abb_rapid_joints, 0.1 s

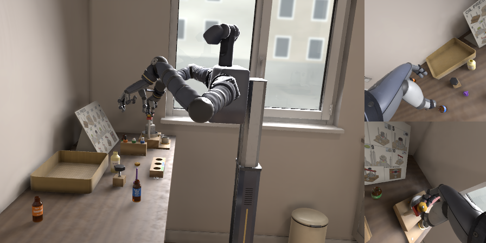R joints 100 72 -113 128 50 -95 118, 439 -381 215, 0 -1 -100, 50 -87 1, 17, tips 10 30 123, 26 64 126, 6 61 124, -10 43 56, -22 42 51. L joints 67 69 -42 127 70 -93 49, 468 290 375, 0 0 -100, -100 0 0, 73, tips 15 -3 125, 24 -91 126, 7 -91 125, -10 -40 66, -22 -39 60. Torso joints 829. Base. Camera 298 1838 682, -3 -98 -22, -100 1 6
T_ROB_R: MoveAbsJ [99.6,72.1,-113.3,127.8,50.3,-94.8,118.2], vmax, fine, tool0;
T_ROB_R: g_MoveTo 16.9;
T_ROB_R: Set_thumb [9.9,30.3,123.3];
T_ROB_R: Set_index [26.2,63.8,125.7];
T_ROB_R: Set_middle [6.3,60.8,123.9];
T_ROB_R: Set_ring [-10.1,43.1,55.9];
T_ROB_R: Set_little [-22.0,41.8,50.6];
T_ROB_L: MoveAbsJ [67.0,68.7,-41.9,127.0,69.6,-93.3,49.2], vmax, fine, tool0;
T_ROB_L: g_MoveTo 72.8;
T_ROB_L: Set_thumb [15.0,-2.8,124.7];
T_ROB_L: Set_index [24.0,-90.6,125.6];
T_ROB_L: Set_middle [6.6,-90.7,125.3];
T_ROB_L: Set_ring [-9.8,-40.1,66.0];
T_ROB_L: Set_little [-21.5,-38.8,59.5];
Set_torso [828.6];
Set_base [0.0,0.0,0.0];

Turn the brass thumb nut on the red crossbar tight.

T_ROB_R: MoveAbsJ [99.4,70.9,-113.1,126.8,51.0,-95.0,118.8], vmax, fine, tool0;
T_ROB_R: g_MoveTo 1.0;
T_ROB_R: Set_thumb [22.9,54.3,115.3];
T_ROB_R: Set_index [21.2,45.8,119.7];
T_ROB_R: Set_middle [5.3,51.8,119.9];
T_ROB_R: Set_ring [-10.2,43.4,55.8];
T_ROB_R: Set_little [-21.2,41.0,51.3];
T_ROB_L: MoveAbsJ [66.8,68.7,-42.0,126.4,69.5,-92.9,48.8], vmax, fine, tool0;
T_ROB_L: g_MoveTo 73.5;
T_ROB_L: Set_thumb [15.1,-2.2,124.7];
T_ROB_L: Set_index [24.0,-90.8,125.6];
T_ROB_L: Set_middle [6.6,-90.8,125.3];
T_ROB_L: Set_ring [-9.9,-40.1,65.7];
T_ROB_L: Set_little [-21.3,-38.7,59.5];
